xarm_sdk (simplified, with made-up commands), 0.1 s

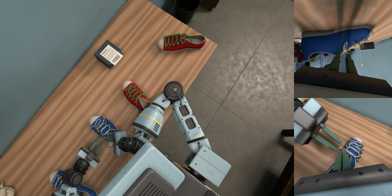R 492 -56 119, 67 30 -68, 61 -75 27, 3. L 519 -15 102, 7 -88 -46, 94 -9 32, 18. Base. Camera 350 -181 1175, 10 -16 -98, -80 -60 1
right.set_servo_cartesian([491.6, -55.8, 118.6, 158.7, -43.2, 54.0])
right.set_gripper_position(21)
left.set_servo_cartesian([519.2, -15.0, 102.0, 145.0, 55.7, 54.5])
left.set_gripper_position(138)
base.move(0.0, 0.0, 0.0)

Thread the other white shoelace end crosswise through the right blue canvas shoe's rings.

right.set_servo_cartesian([488.5, -65.0, 135.7, 163.0, -41.7, 56.3])
right.set_gripper_position(0)
left.set_servo_cartesian([514.6, -23.3, 118.6, 147.7, 57.3, 51.4])
